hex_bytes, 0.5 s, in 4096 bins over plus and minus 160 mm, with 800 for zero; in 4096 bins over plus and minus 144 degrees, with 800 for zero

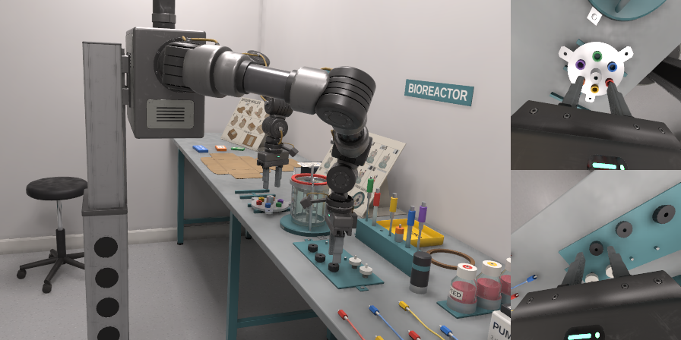R 228 498 1154, -1 100 0, -4 0 100, 42. L 80 460 1663, 0 100 0, -77 0 -63, 44. Base. Camera 552, 1 24 97, 100 -5 0

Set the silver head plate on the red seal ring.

8008008008008008009E27EF7FE88D8008017FD993800800800
